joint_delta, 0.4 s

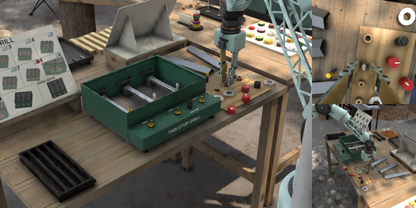R joints 32 58 75 0 48 -122, 830 -510 45, 0 0 -100, -100 0 0, 33. Torso joints 148. Base. Camera -400 969 1043, 66 -55 -51, -65 -76 -2

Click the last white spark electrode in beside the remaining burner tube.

R500500500500501500469
